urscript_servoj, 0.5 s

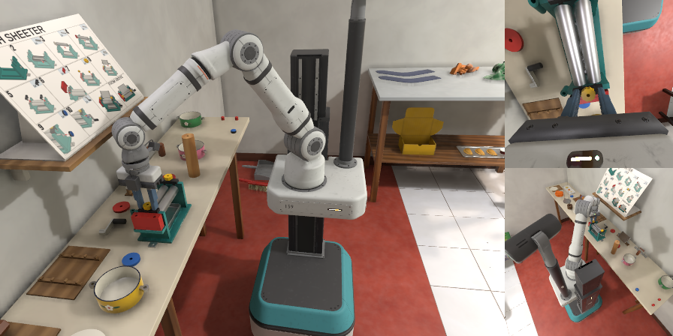R joints 49 28 92 0 60 135, 429 -418 132, 0 0 -100, 6 100 0, 34. Torso joints 399. Base. Camera 1151 75 713, -84 -20 -51, -20 98 -6
servoj([0.8473, 0.4809, 1.6095, 0.0010, 1.0559, 2.3544])
rq_move(176)
set_torso([0.399])
set_base([0.000, 0.000, 0.0000])

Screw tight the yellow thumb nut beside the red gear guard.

servoj([0.8473, 0.4820, 1.6084, 0.0007, 1.0600, 1.1457])
